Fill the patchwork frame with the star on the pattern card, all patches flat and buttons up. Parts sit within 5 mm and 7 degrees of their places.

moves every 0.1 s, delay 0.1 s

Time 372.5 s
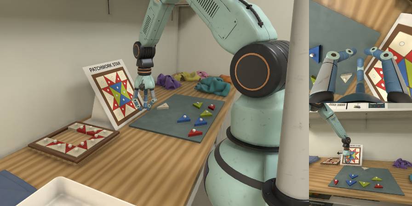C519 R493584485500600499417500556023t500481647i517509646m483510646e522460431

R529500553501495499500
R528500555500495500500
R526501555500494500500
R524502553501494499500
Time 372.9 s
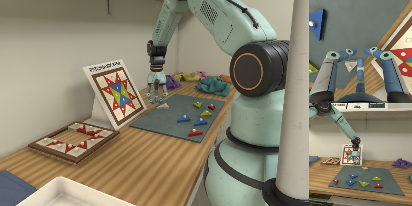C519 R506584507500600499413500549023t500481647i517509646m483510646e529468443

R519503546501495499500
R514506536501497500500
R509511523501498500500
R505511512
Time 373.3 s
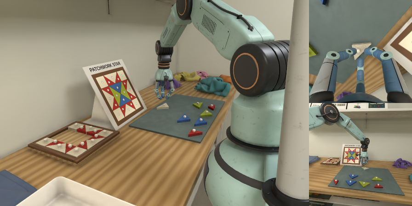C519 R515585527500600499409501542023t500481647i517509646m483510646e534482453

R502506505
R500501501
hold
hold
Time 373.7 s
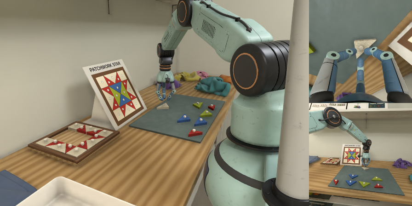C519 R517588530501600500409501541023t500481647i517509646m483510646e535486455

R499507499
R499514499
R499517499
R500515499
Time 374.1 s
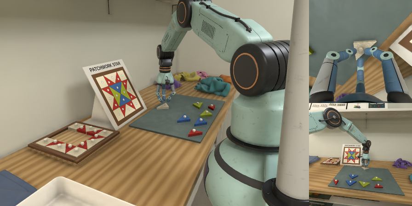C519 R517591530501600500409501542023t500481647i517509646m483510646e535487456

R500510499
R500506500
R500503500
hold
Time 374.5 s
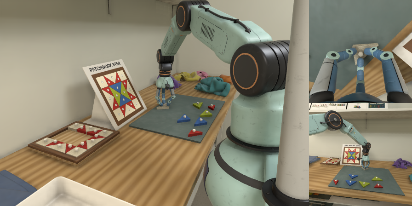C519 R517596530501600500409500542023t500481647i517509646m483510646e534490457

hold
Rt500505500i496498500m504498500
hold
Rt500505500m504498500
Rt500505500i496498500m504498500
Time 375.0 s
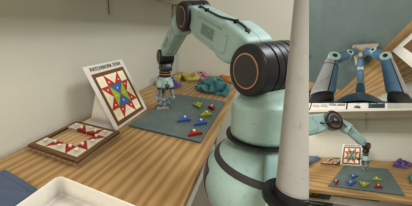C519 R517596530500600500409500542017t500484647i514508646m485508646e534490457

Rt500505500i496498500m504498500
Rt500505500i496498500m504498500
Rt500501500i499499500m501499500
Rt500504498i495497497m505497497
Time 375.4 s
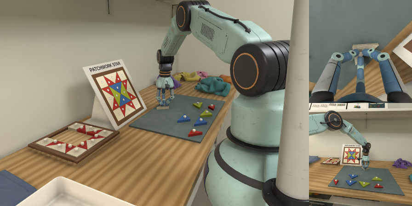C519 R517596530501600500409500542009t500489647i511507647m488507647e534490457

Rt500506496i493496495m507495495
Ri493496496
R500496500t500505497
R500487500500500501500i494497497m506496497
R499481497
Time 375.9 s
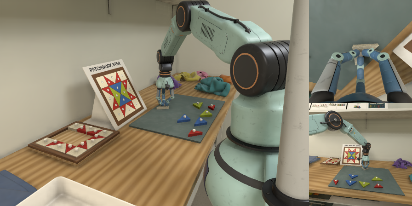C519 R517595530501600500409501542008t500489646i510506646m489506646e534489457

R497480491
R493481481500499500500
R489484468
R484489456500499500500
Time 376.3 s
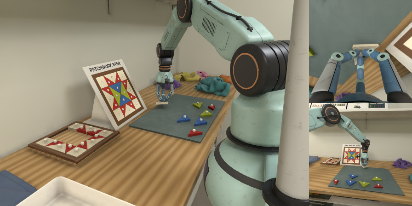C519 R515587526500600500409499541008t500489646i510506646m489506646e534481453

R482494448500498500500
R479497443
R478499442499498500500
R478500442
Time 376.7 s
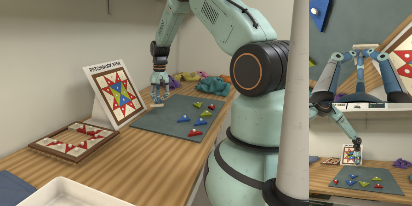C519 R507584504499600501408499539008t500489646i510506646m489506646e529466441

R477500442499498500500
R475499444
R473499445499498500500
R470500446
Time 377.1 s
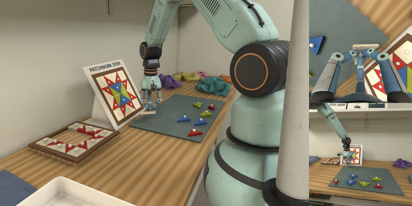C519 R496584480500600501407499537008t500489646i510506646m489506646e523456428

R468500448499499500500
R465500449499498500500
R461500454
R456500459499498500500
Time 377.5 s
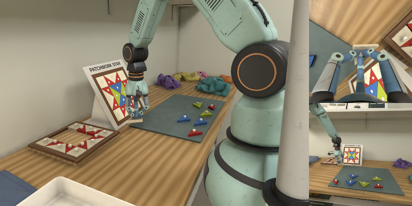C519 R481584457500600501406500534008t500489646i510507646m489506646e516452416

R452500464i495496497m507497497
R446500471500498501500
R443500479
R439500487499499501500
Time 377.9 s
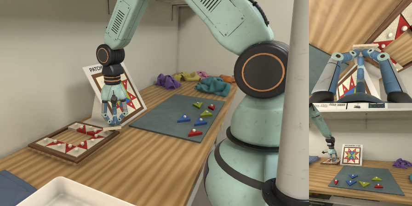C519 R460584441500600501405500532008t500489646i511506646m489507646e506455408

R439500496499498500500
R438500504
R439501510500498501500
R444502514
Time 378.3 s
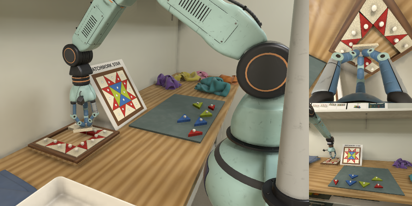C519 R433584439501600500405501530008t500489646i511506646m489507646e494468407

R451503515
R463507513500499501500
R476512510
R487511506
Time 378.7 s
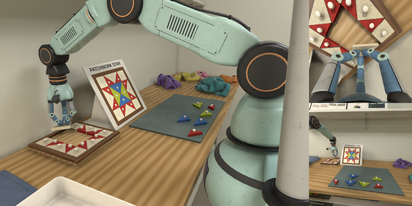C519 R413585445501600499404501528008t500489646i511506646m489507646e484487410

R495505503
hold
R500500500501500501500
hold
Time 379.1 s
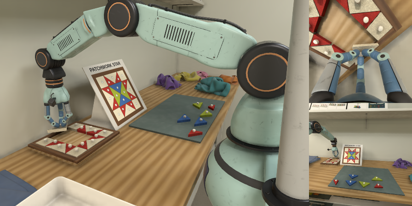C519 R410588447500600500404500528008t500489646i511506646m489507646e482493411

hold
R500504501
R499509501500499500500
R499511501t500504498i494497497m506495496
